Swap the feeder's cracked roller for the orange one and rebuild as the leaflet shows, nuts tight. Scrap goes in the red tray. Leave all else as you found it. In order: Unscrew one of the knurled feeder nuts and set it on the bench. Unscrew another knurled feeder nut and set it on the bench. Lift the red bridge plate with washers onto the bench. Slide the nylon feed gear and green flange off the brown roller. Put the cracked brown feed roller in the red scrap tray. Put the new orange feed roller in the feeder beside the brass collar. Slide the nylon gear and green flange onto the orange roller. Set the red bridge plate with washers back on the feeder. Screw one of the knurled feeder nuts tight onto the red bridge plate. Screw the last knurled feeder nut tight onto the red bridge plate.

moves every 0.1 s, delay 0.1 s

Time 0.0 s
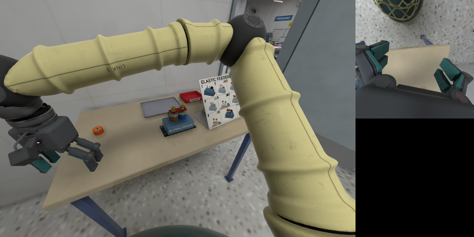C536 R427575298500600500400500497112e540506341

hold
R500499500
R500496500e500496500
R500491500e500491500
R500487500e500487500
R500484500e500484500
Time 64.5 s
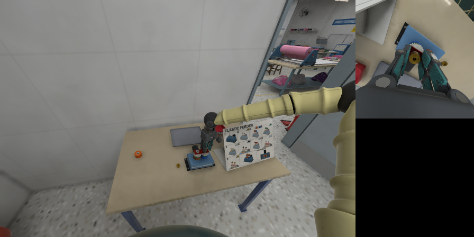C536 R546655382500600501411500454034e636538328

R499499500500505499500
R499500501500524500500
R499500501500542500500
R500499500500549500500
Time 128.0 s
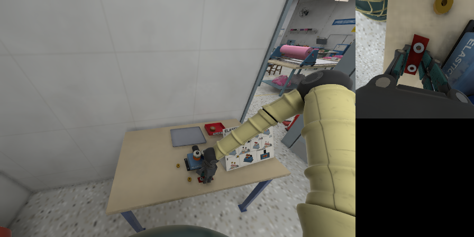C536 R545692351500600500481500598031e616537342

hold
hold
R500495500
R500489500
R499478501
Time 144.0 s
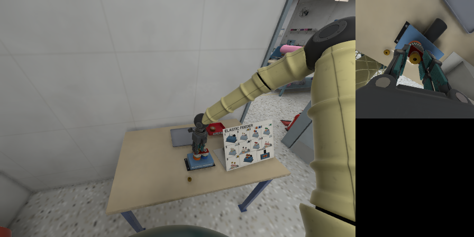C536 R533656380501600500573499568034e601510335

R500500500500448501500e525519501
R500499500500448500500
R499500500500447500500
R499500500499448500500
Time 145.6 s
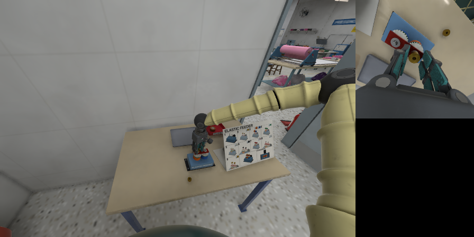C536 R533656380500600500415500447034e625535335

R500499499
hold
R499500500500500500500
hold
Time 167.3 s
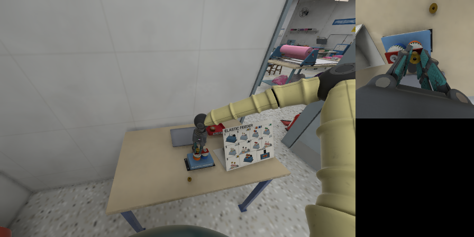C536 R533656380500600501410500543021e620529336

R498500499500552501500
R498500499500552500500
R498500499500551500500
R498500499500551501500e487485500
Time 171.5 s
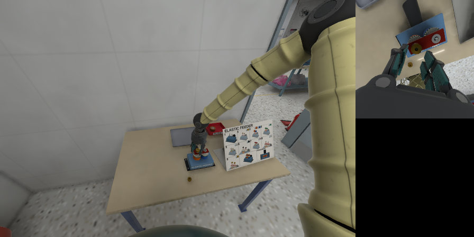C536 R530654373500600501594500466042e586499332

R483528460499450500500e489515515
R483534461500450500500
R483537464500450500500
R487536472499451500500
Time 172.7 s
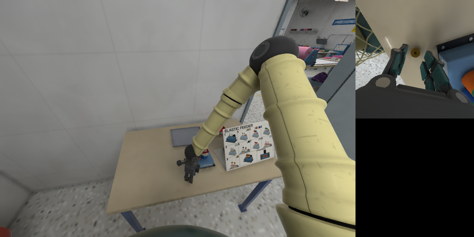C536 R519683349500600500543500590042e570516348

hold
R500507500
R500515500
R499518501
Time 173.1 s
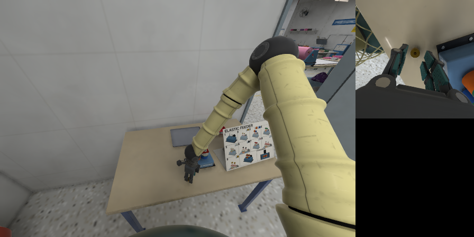C536 R519685349500600500543500590042e569519350

R499515501
R500508499
R500502499
R500500500
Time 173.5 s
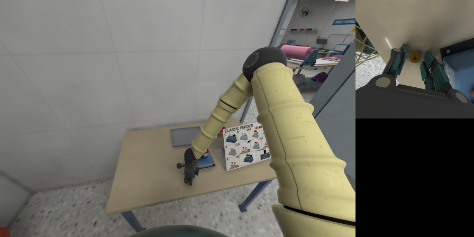C536 R519690349500600500543500590042e568523351

R500500500500500500470
hold
hold
hold
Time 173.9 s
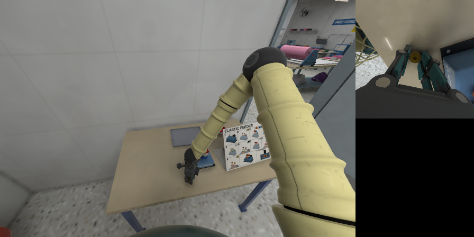C536 R519690349500600500543500590024e569523351

hold
hold
R500496500
R500491500500498500500
R500482500500492500500
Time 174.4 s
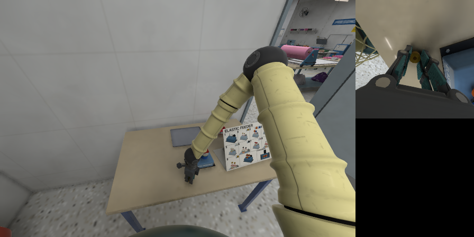C536 R519689349500600500542500591023e569521351

R500474501500485500500
R502468503500476500500
R503467503499469500500
R505468505499466500500
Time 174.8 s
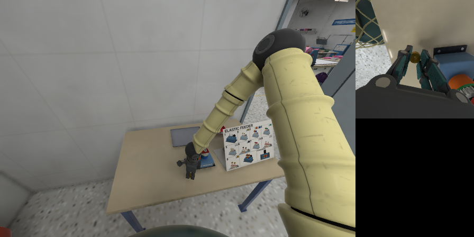C536 R520675350500600501509500600022e573510344

R507469509500464500500
R508469511500463500500
R510471513500463499500
R513474517500463499500
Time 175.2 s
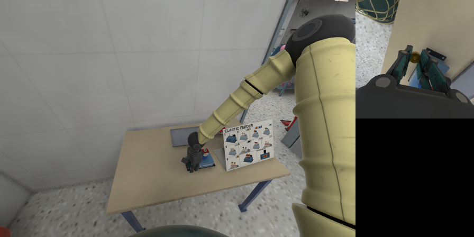C536 R524662354500600501455499589022e591506336

R515477519500463500500
R517480522500462500500
R519483525500461500500
R520486526500461499500
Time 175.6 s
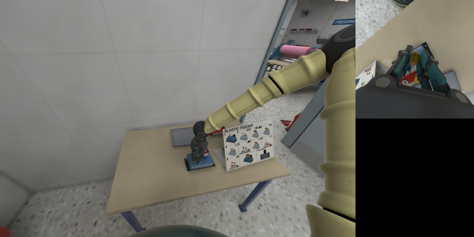C536 R531652364499600500413499550022e611511330

R521490527500461499500
R521494527500460499500
R522497527500459500500
R521500526500459500500
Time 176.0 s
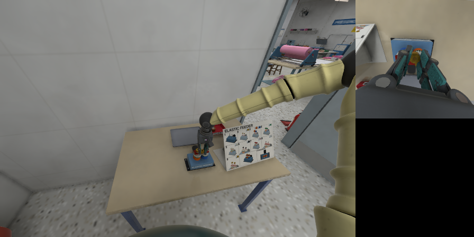C536 R541649376500600500400500491022e624520327

R517504521501465500500
R510507514501477500500
R504507506501488499500
R501504502
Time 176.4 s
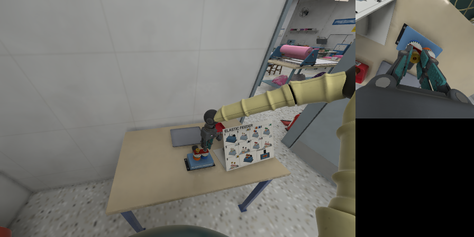C536 R546652382500600500411500455022e629526327

hold
hold
hold
hold
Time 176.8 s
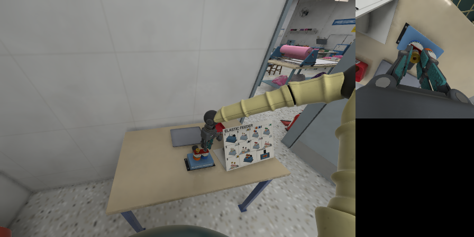C536 R546652383500600501411501454022e629526328

R499502500e497499501
R499504500e497500502
R499504500e498501502
R499504500e499502502
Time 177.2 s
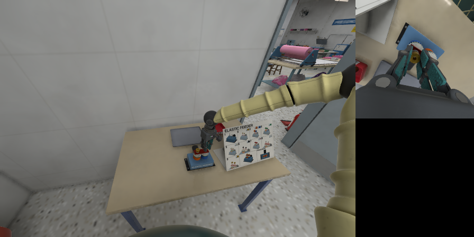C536 R546653383500600501411501454022e628526328

R499504500e499502502
R499503500e499502502
R500502500e500501501
Re499501501
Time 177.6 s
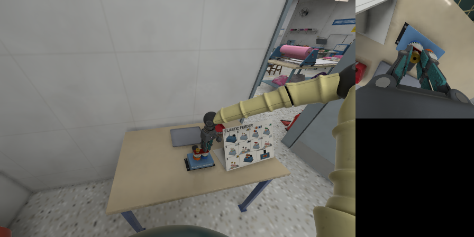C536 R546655383500600501411500454022e628527329

hold
hold
R500501500500522500500
R500501500500545500500
R499501500500552500500e487484501
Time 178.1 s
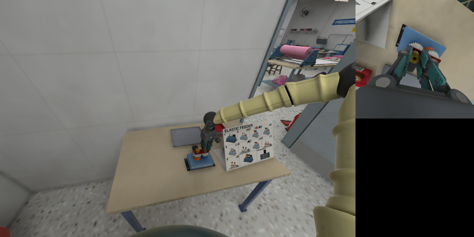C536 R546655383500600500401500486022e626525329

R499501500500553500500
R499501500500553500500
R499501500500553500500e482482501
R499501500500553500500
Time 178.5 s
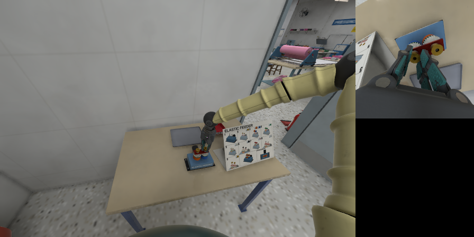C536 R546655383500600500421500562022e619517330

R499501500501552500500
R499501500501552500500e475480501
R499501500500553500500
R499500500500553500500e470479501
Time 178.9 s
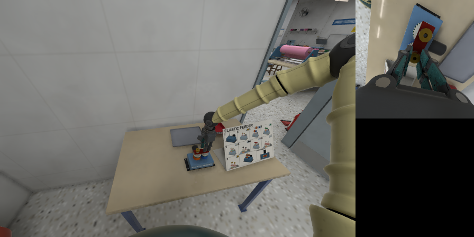C536 R546655383500600500490500599021e609509330

R499501500500553500500
R499501500500552499500e464479502
R499500500500552499500e460479501
R499500500500552500500
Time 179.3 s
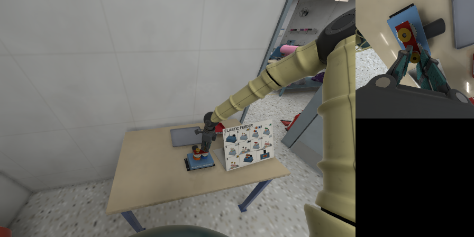C536 R546655383500600500565500576021e594500330

R499500500500552500500e459483500
R499500500500553499500
R499500500500553499500
R499500500500552500500e461490500
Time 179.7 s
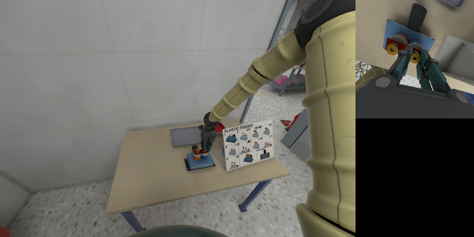C536 R546655383500600500600500505021e578494330

R499500499500552500500
R499500499500552499500
R499500499500552499500
R499500500500551500500e478498500
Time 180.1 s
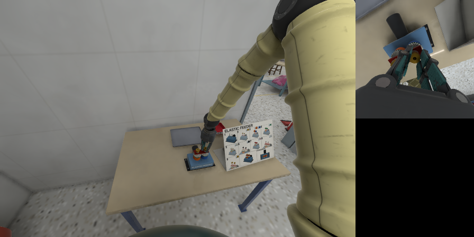C536 R546655383500600501573501432021e562491330

R499500500500550500500e491500500
R499500500500549500500e498501500
R499500500500548500500e500501500
R499500500500533500500e501501501
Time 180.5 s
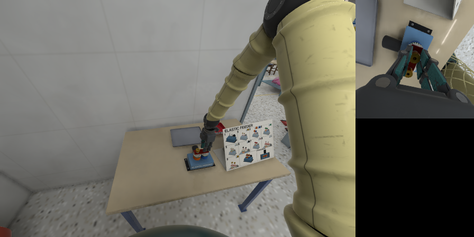C536 R546655383500600501506501400021e560490330

R499500500500513500512
hold
hold
hold
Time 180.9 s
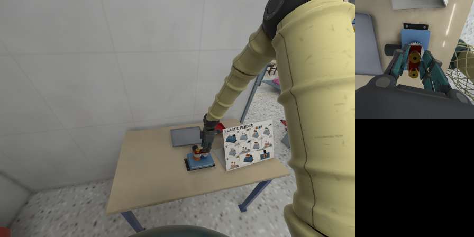C536 R546655383500600501495501400034e560490330

R500500499499498500500
R500500499499482500500
R500500500500461500500
R501500500500450500500
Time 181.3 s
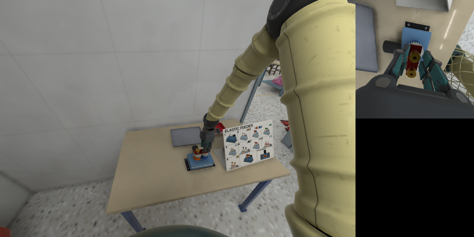C536 R546655383500600500524500403034e566491330

R500500500500447500500
R499500500500447500500e536509501
R499500500500448500500
R500500499500448500500e539513500
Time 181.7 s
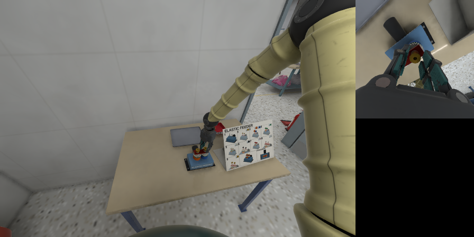C536 R546655383501600500587500451034e582496330

R501500499500448501500e539515500
R500500500500448501500
R499500501500448500500
R499500500500448500500
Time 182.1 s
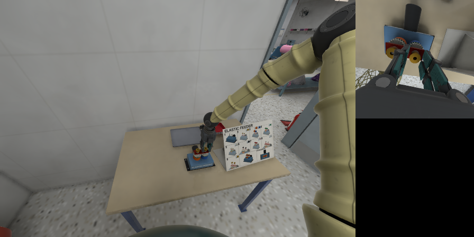C536 R546655383500600501596500529034e599503330

R500500500500448500500e532520499
R500499500500448500500
R499499499500448500500
R499500499500448500500
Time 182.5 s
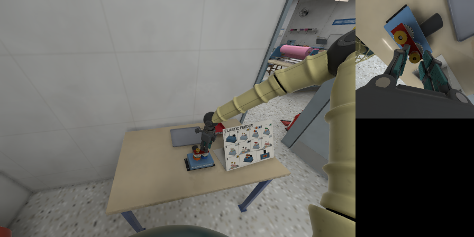C536 R546655383500600501546499589034e613512330

R500500500500448500500e520518499
R500500500499448500500
R499500500500448500500
R499500500500448500500
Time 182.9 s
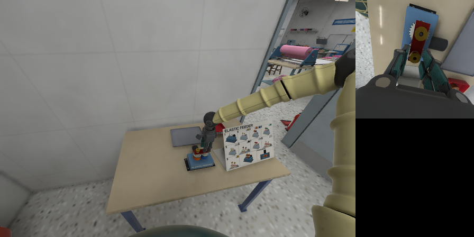C536 R546655383500600500468499595034e622520329

R500500500500448500500
R500500500500447500500
R500500500500447500500
R499500499500449499500e507510500
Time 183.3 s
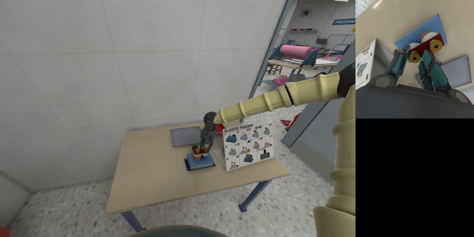C536 R546655383500600500409500542034e628527329

R499500499500450499500
R499499500500450500500
R499500500500450500500
R500500500500463500500
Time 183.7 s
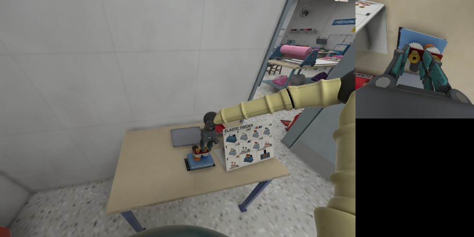C536 R546655383500600501406500467034e632532329

R500500500500484500478
hold
hold
hold
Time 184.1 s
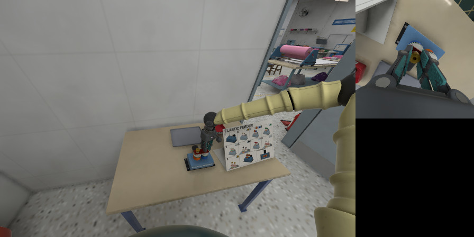C536 R546655383500600501411500454022e632533328

hold
hold
R499499499500521500500
R499499499500543500500
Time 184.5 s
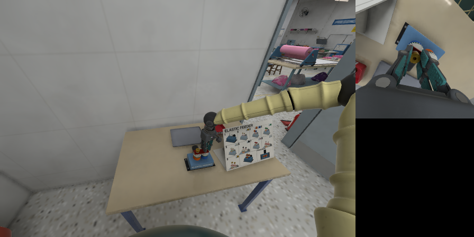C536 R546655382500600501406500466022e632532328

R499500499500550500500
R499500499500550500500e490487501
R499500499500551501500
R499500499500552501500
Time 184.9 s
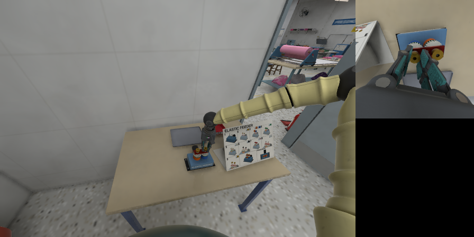C536 R546655383500600501409500541022e628527329

R499500499500552500500
R499500499500553500500e485484502
R499500499500553500500
R499500499500553500500
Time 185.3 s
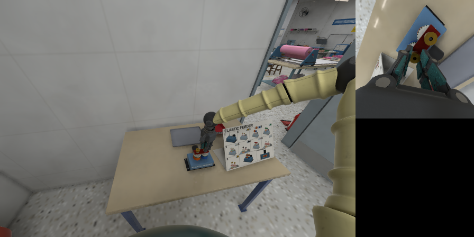C536 R546655383500600500466500594022e622521330

R499500499500553500500e482482501
R499500499500552500500
R499500499500552500500
R499500499500552500500e474480501
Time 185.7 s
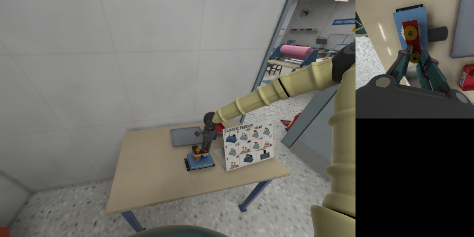C536 R546655383500600500544500590022e614513330

R499500499500553500500
R498500499500553499500
R498500499500552499500
R499500499500552500500e464479501
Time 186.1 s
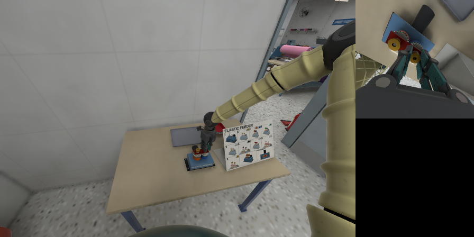C536 R546655383500600500595500530022e601504330

R499500499500552500500
R499500499500552499500
R499500499500553499500
R498500499500553499500e457485500
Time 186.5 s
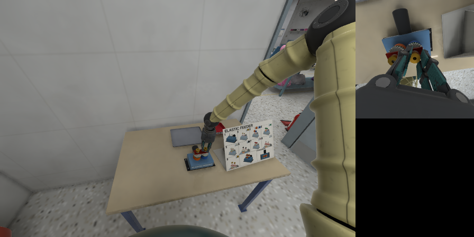C536 R546655383499600500587501452022e585497330

R498500499500552499500
R498500499500552499500e458489499
R499500499500552500500
R499500499500551500500e462493499
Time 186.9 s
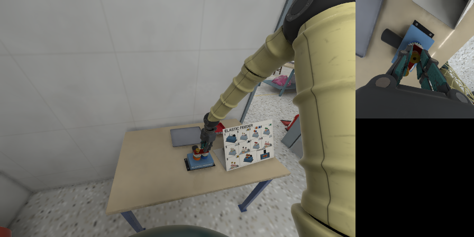C536 R546655383499600501526501403022e569492330

R499499499500534499500
R498499499499513499512
hold
hold
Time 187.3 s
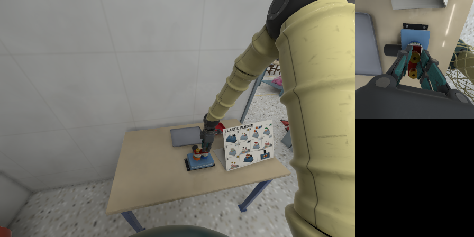C536 R546655383500600500495500400034e562491330

R500500500
R500500500500498500500
R500500500500482500500
R500500500500461500500
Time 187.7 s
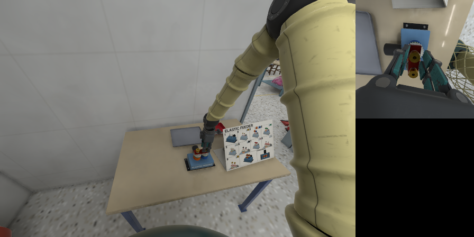C536 R546655383500600500506500400034e564491330

R500500500500450500500
R500500500500448500500
R500500500500447500500e538510501
R500500500500447501500
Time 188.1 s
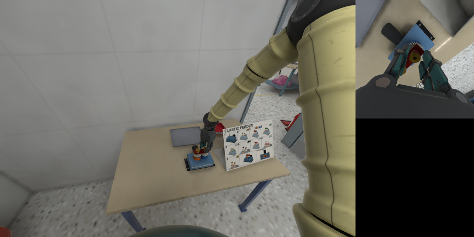C536 R546655383501600500576500434034e580495330

R499500500500448501500e539515500
R500500500500448500500
R500500499500448500500
R499500500500448500500e537520500
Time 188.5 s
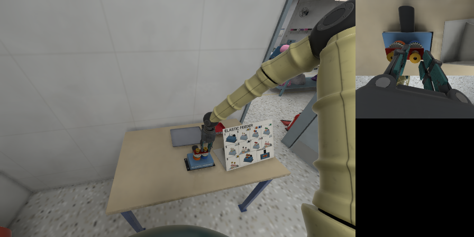C536 R546655382500600500600500509034e598502330

R500500500500448500500
R500500500500448500500e530520500
R500500500500448500500
R499500499500448500500
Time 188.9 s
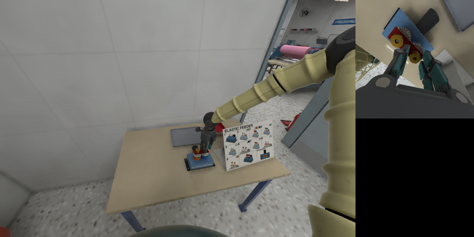C536 R546655383500600501562499578034e611511330

R499500500500448500500
R500500500499448500500e519518499
R500500500499448500500
R499500499500448500500
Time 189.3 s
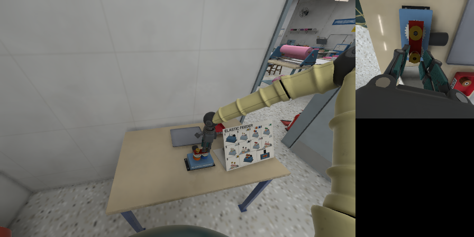C536 R546655383500600500488500599034e620519330

R500500499500448500500
R500500500500447500500
R499500500500448500500
R499500500500450500500
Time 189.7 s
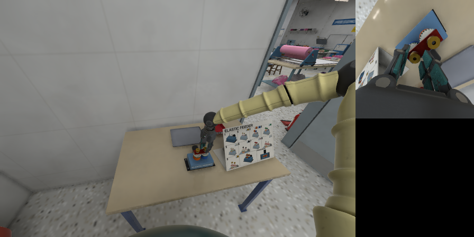C536 R546655383500600500420500560034e627526329

R500500499500450500500
R500500500500450500500
R500500500500450500500e505508500
R499500500500450500500
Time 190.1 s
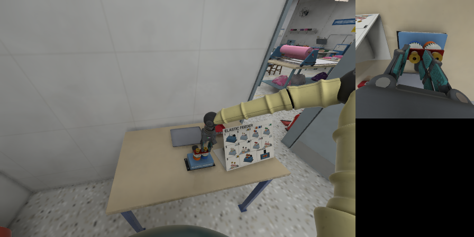C536 R546655382500600500401500487034e631531329

R499500500500462499500
R500500499500482499500
R500499500500496500478
R499500500
